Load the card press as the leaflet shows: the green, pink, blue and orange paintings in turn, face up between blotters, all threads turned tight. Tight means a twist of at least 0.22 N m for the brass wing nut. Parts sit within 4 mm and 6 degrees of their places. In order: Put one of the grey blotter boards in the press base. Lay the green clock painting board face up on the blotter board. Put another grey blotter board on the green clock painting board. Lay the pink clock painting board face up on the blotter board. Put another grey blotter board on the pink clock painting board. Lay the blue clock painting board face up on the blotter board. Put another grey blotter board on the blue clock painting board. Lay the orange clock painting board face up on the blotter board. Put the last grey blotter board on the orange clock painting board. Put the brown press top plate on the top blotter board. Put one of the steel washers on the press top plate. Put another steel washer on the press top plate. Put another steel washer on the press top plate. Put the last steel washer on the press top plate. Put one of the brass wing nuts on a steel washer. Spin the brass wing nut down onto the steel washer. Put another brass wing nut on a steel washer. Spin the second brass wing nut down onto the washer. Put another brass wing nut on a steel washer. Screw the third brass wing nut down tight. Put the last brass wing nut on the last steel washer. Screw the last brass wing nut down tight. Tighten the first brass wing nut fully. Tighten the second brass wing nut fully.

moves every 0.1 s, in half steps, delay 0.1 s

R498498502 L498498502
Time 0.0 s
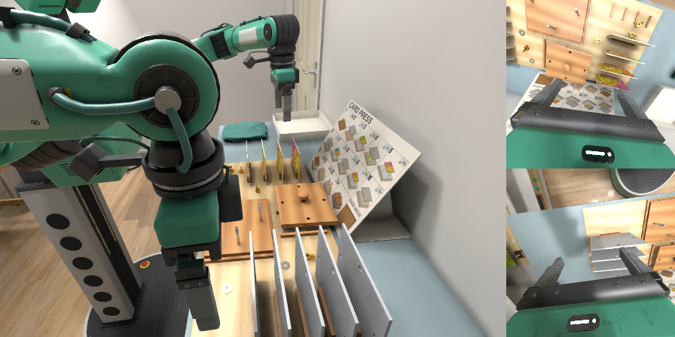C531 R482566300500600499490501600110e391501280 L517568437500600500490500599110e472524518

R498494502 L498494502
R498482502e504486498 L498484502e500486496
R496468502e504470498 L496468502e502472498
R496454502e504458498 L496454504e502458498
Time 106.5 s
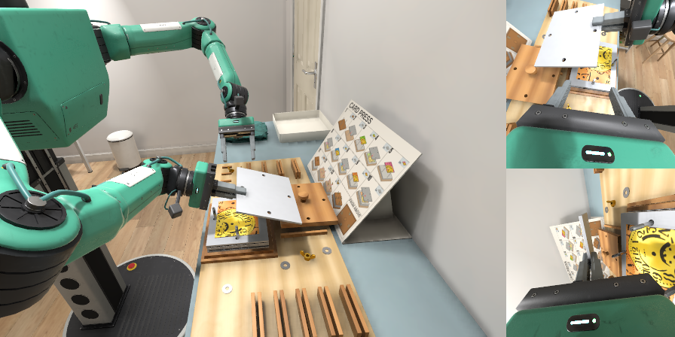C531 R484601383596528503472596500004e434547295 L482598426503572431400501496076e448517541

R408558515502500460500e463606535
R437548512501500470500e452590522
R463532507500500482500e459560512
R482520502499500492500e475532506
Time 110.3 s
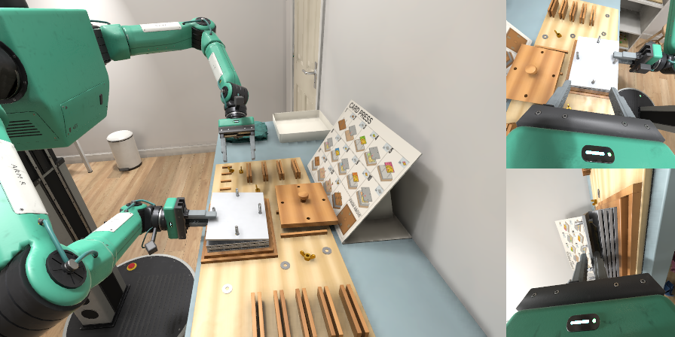C531 R466621386599510503490600500013e421574303 L482598426503572431400501496076e448517540

R476498500
R464496499e496504502
R458490500500500498500
R462474500500500496500
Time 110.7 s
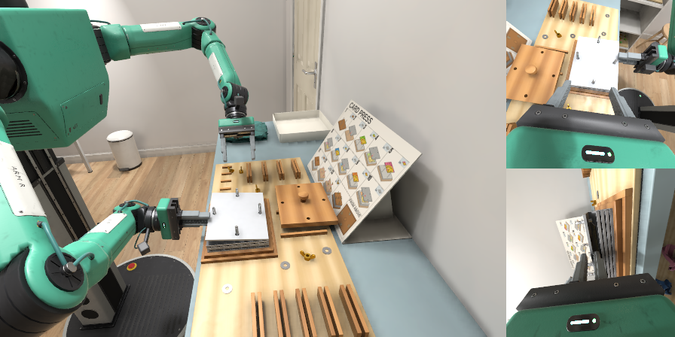C531 R459620386600509503491600500013e420575302 L482598426503572431400501496076e448517540

R470460499500500496537e483500486
R486442499500500500500
R506436501499500508500
R528444501500500522500
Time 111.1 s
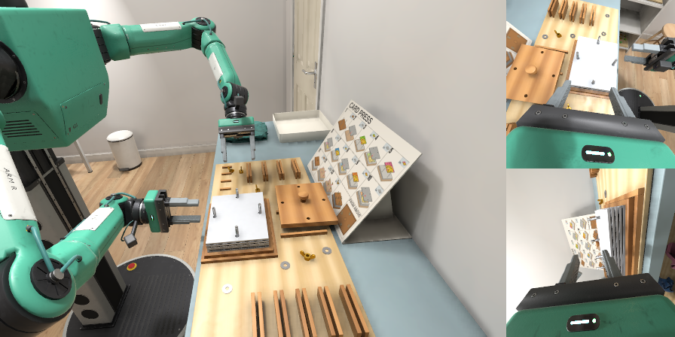C531 R456612386599509503491600500050e417575300 L482598426503572431400501496076e448517540

R542460502499500536500
R552472503497500548500e534440481
R558480504497500554500e542434486
R564484506499500556500e545432492
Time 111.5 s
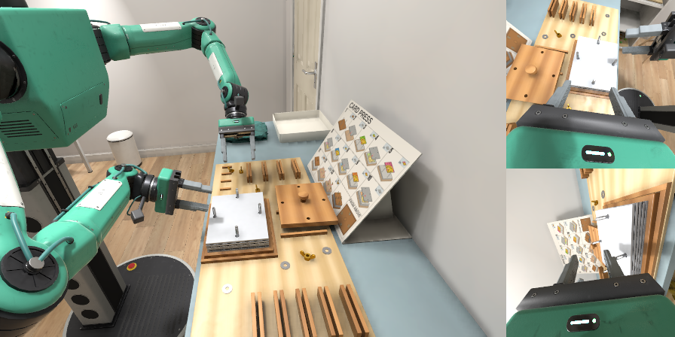C531 R468604386591542502458591498050e424561295 L482598426503572431400501496076e448517540

R569490513498500558500e548436503
R580496522498498558500e556440519
R590502529498500558500e565446536
R601508536498500558500
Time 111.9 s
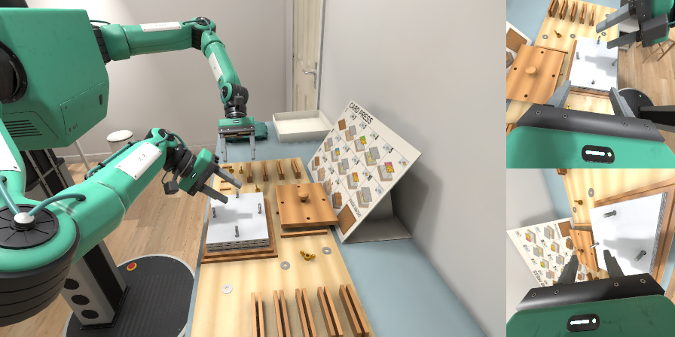C531 R485603390566575502425566498050e435549298 L482598426503572431400501496076e448517540

R606510542498500558500
R608512544498500558500
R606512544499500556500
R598516546497502550500
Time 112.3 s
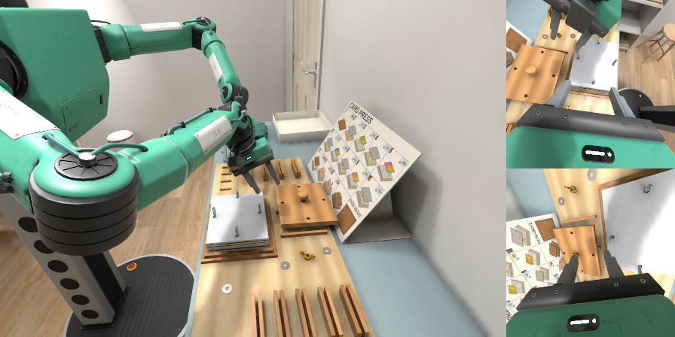C531 R509606398530595501405530497050e451543316 L482599426503572431400501496076e448517540

R586524546496502542500
R570534547493504531500
R558540544490506521500
R545538538491504513500
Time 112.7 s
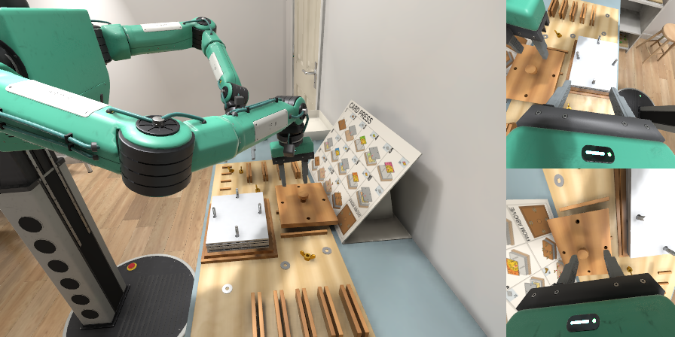C531 R524611407507600498400507499050e459544335 L482599426503572431400501496076e448516540

R531532529491504507500
R517522516
R504512504496502500500
R498504498
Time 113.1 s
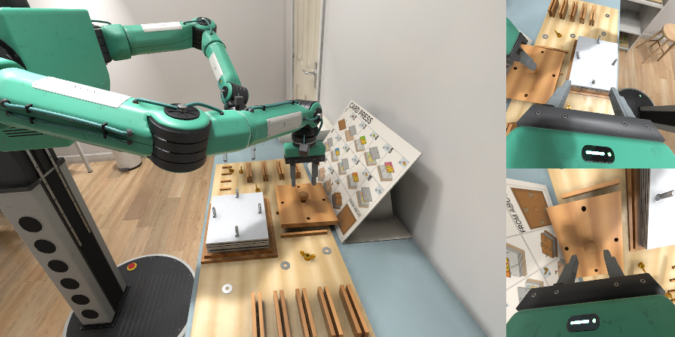C531 R530617413501600493400501501050e462546355 L482598426503572431400501496076e448516540

hold
hold
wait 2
R498498498
R498498496
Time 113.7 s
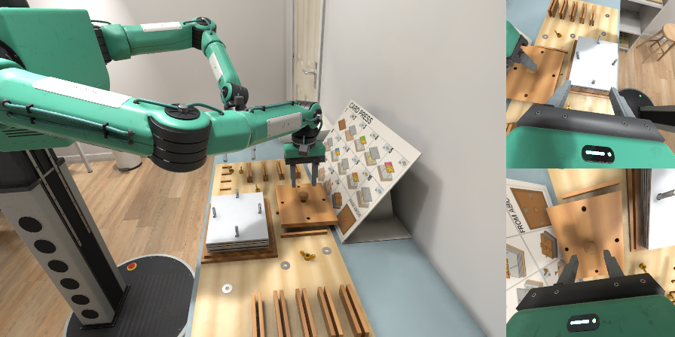C531 R530617413501600492400501501050e462546355 L482598426503572431400501496076e448517541

hold
R496498498
hold
hold
R498504498502500500500
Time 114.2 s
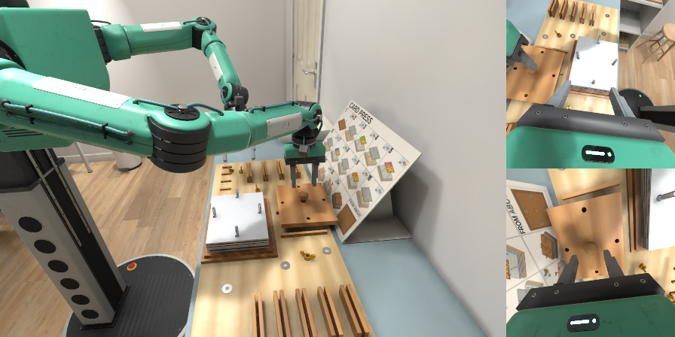C531 R530617413501600492400501501050e462546354 L482598426503572431400501496076e448517541

R498514498
R496528496504498500500
R496538496506498501500
R497538494e497516512
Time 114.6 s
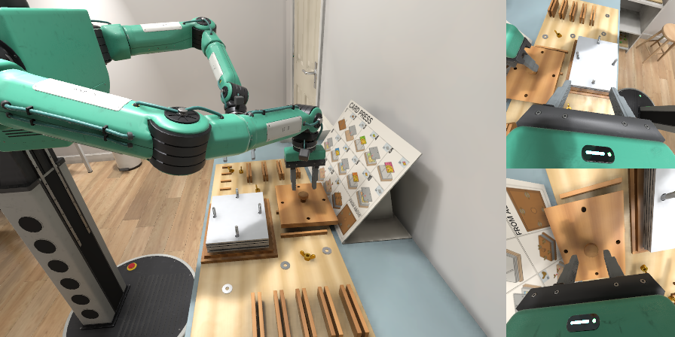C531 R530621412501600494400501500050e462548354 L482598426503572431400501496076e448516541

R496534496504498500500
R496520498504498500500
R496510498
hold
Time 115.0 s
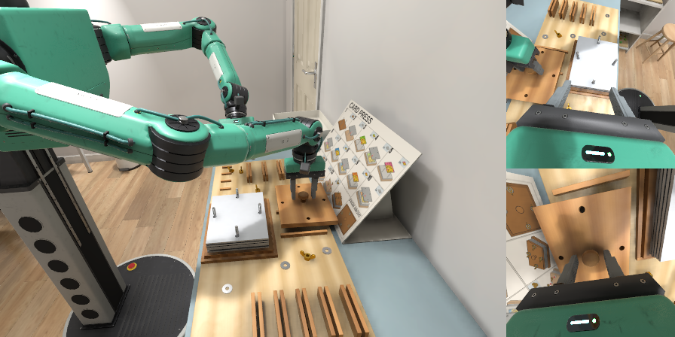C531 R530628412500600497400500499050e461551355 L482598426503572431400501496076e448516540

R498498500500500500500
R498498500500500500460
R498498500500500500460
R498498498500500500460
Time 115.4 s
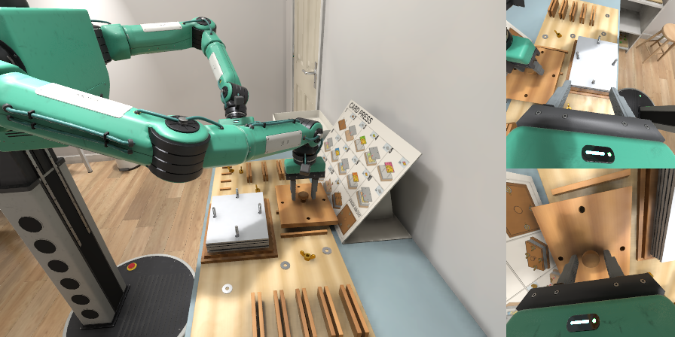C531 R530629412500600497400500500033e461551355 L482598426503572431400501496076e448516540

R498496498500500500490
R498490498500500500490
R498458498500500500490
R496422498
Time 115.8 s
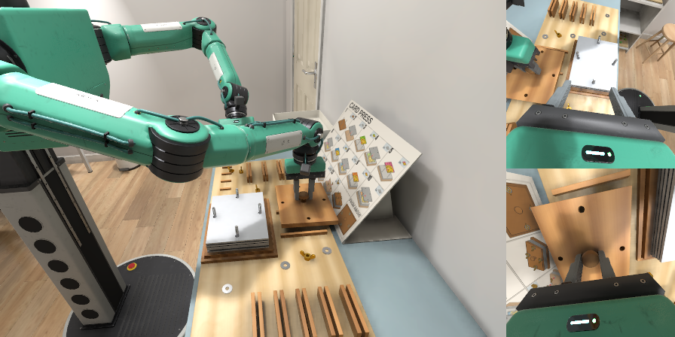C531 R530628411499600497400499499031e461551355 L482599426503572431400501496076e448517540

R486406495
R471414489502500500500e504464456
R450432479504500500500e498472438
R432450471504498500500
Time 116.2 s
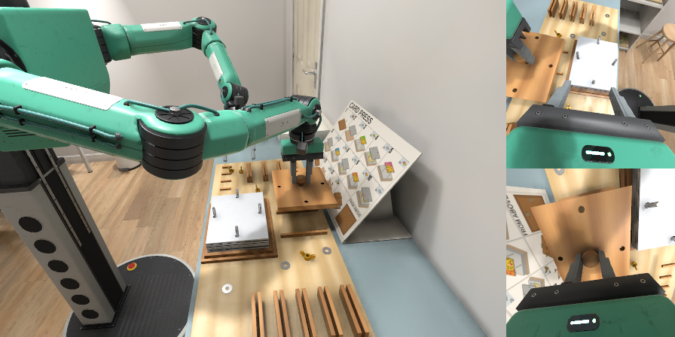C531 R525609409500600499400500499031e461543343 L482598426503572431400501496076e448516541

R415470464
R407482461502498502500
R402492458502498502500
R402498458
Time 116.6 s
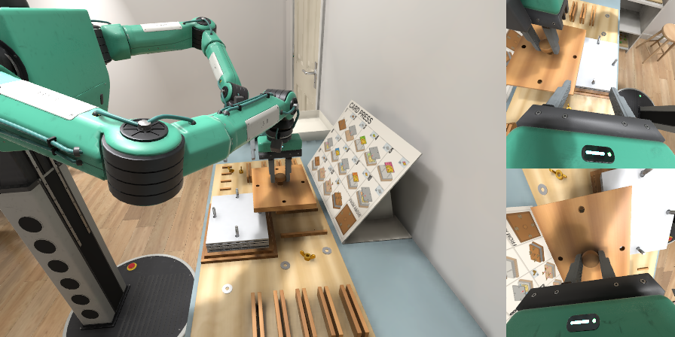C531 R507605402500600500400500498031e455543325 L482598426503572431400501496076e448517541

R403502459e462506430
R405502463e464504438
R416502470500498500500e469500449
R428504479
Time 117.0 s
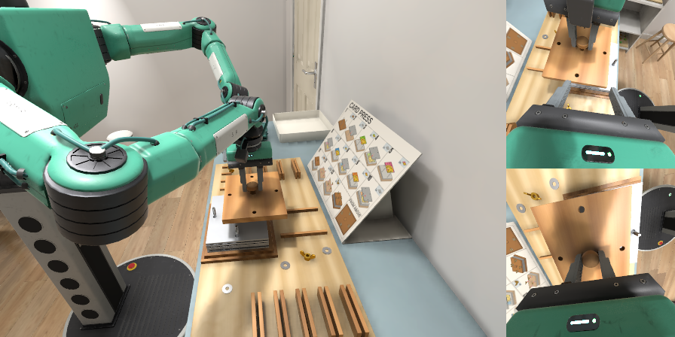C531 R488606394501600500400501497031e447544311 L482598426503572431400501496076e448517541

R449506489
R466504495
R482500498
hold
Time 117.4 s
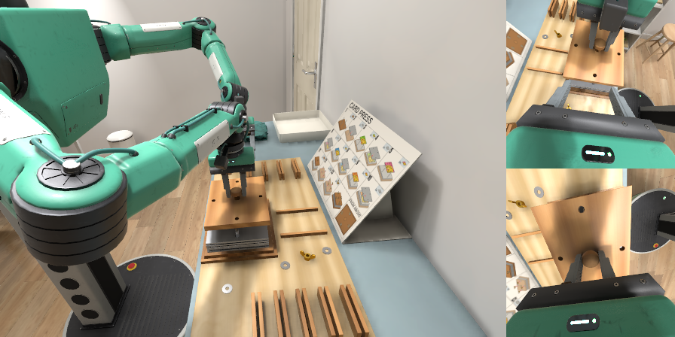C531 R481607392501600500400501497031e445544307 L482598426503572431400501496076e448517541

hold
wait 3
R498496504
hold
hold
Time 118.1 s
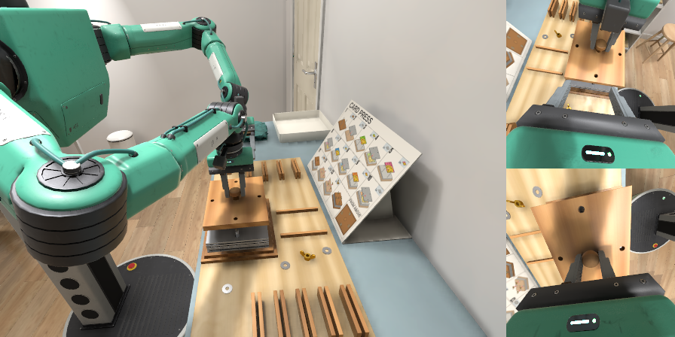C531 R480607393500600500400500497031e445545307 L482598426503572431400501496076e448517540

hold
R498498500
R498500500
R498502500
R496506500
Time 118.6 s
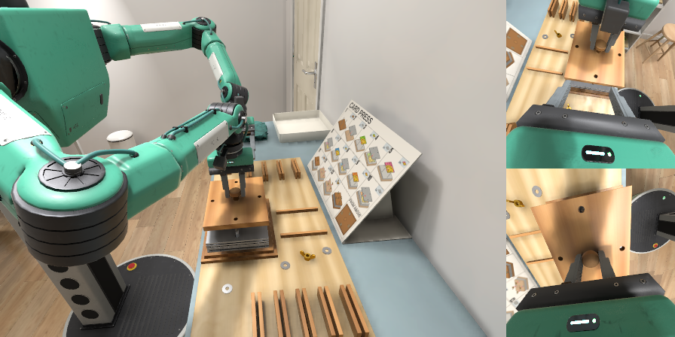C531 R480608393500600500400500497031e445545307 L482598426503572431400501496076e448517540

R496508500502500502500
R496508500
R498506500500500500500
R498506502
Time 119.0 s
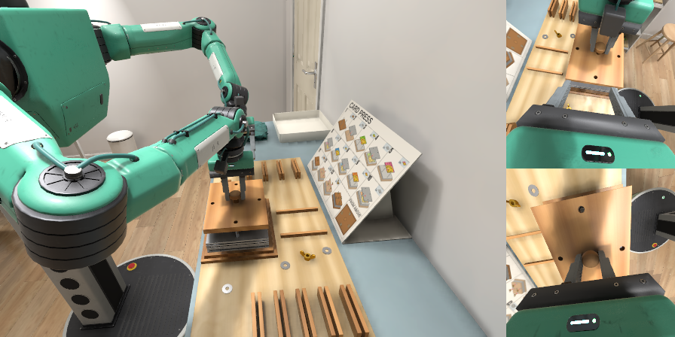C531 R480610392499600501400499497031e444546307 L482598426503572431400501496076e448517540

R498504502
R498502502
R498500500
R498500500
